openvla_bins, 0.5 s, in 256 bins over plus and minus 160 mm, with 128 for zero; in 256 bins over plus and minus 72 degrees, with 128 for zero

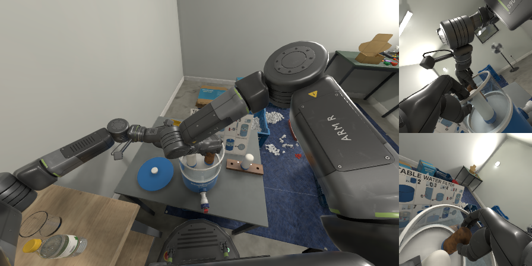R 43 70 549, 17 55 81, 83 -53 19, 35, tips 14 21 124, 24 70 125, 7 72 125, -10 41 57, -21 40 52. L -86 61 538, 64 52 57, -77 41 49, 2, tips 15 -35 123, 24 -52 126, 6 -51 125, -10 -43 56, -22 -41 51. Base. Head -4 46. Camera 696, 1 -65 -76

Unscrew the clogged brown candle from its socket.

128 129 127 128 63 53 55 128 127 128 128 128 128 127 129 128 128 129 127 128 129 127 128 128 128 128 128 128 0 128 128 128 128 128 128 128 128 128 128 128 128 128 128 128 128 128 128 128 128
